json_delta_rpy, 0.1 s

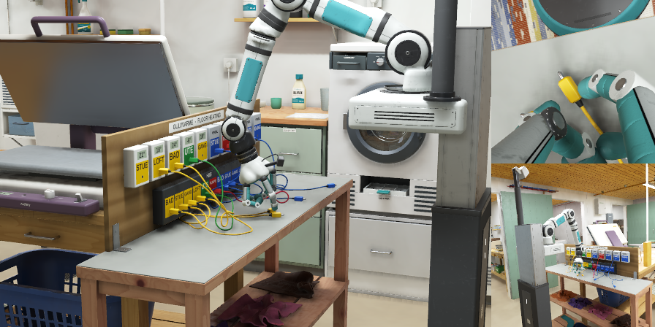R 437 31 37, -39 -18 -91, 83 37 -43, 39, tips 0 28 100, 19 -6 146, 16 22 108, -16 22 108, -20 -6 146. Base. Camera -346 2102 562, 38 -91 -18, -92 -38 0

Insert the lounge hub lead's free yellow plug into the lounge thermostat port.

{"arm": {"position": {"x": 0.5, "y": -0.8, "z": -5.9}, "rotation": {"roll": 0.2, "pitch": 0.1, "yaw": 0.4}, "grip": 0.24}}
